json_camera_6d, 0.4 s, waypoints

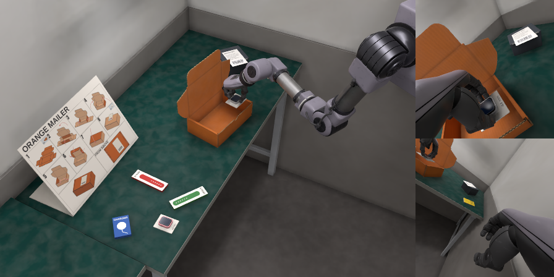R 674 -293 1975, -15 59 79, -74 -60 30, 36, tips 15 21 124, 23 72 125, 5 72 125, -13 73 121, -34 73 109. L 111 -165 1885, 0 70 71, 77 45 -44, 33, tips 15 -21 124, 22 -68 125, 5 -69 125, -12 -43 56, -28 -40 51. Base. Camera 2112, 0 -70 -71
{"right": {"position": [0.674, -0.293, 1.975], "rotation": [-0.652, 0.540, -0.532, -0.743, -0.597, 0.303], "gripper": 0.036, "thumb": [0.015, 0.021, 0.124], "index": [0.023, 0.072, 0.125], "middle": [0.005, 0.072, 0.125], "ring": [-0.013, 0.073, 0.121], "little": [-0.034, 0.073, 0.109]}, "left": {"position": [0.111, -0.165, 1.885], "rotation": [0.634, -0.553, 0.541, 0.774, 0.451, -0.445], "gripper": 0.033, "thumb": [0.015, -0.021, 0.124], "index": [0.022, -0.068, 0.125], "middle": [0.005, -0.069, 0.125], "ring": [-0.012, -0.043, 0.056], "little": [-0.028, -0.040, 0.051]}, "base": [0.000, 0.000, 0.000]}

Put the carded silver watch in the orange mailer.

{"right": {"position": [0.674, -0.293, 1.975], "rotation": [-0.651, 0.540, -0.534, -0.743, -0.597, 0.303], "gripper": 0.036, "thumb": [0.015, 0.020, 0.124], "index": [0.023, 0.071, 0.126], "middle": [0.005, 0.071, 0.125], "ring": [-0.013, 0.072, 0.121], "little": [-0.034, 0.073, 0.109]}, "left": {"position": [0.092, -0.125, 1.948], "rotation": [0.609, -0.567, 0.555, 0.793, 0.432, -0.430], "gripper": 0.018, "thumb": [0.016, -0.039, 0.120], "index": [0.021, -0.060, 0.123], "middle": [0.005, -0.059, 0.121], "ring": [-0.012, -0.042, 0.056], "little": [-0.028, -0.041, 0.051]}, "base": [0.000, 0.000, 0.000]}
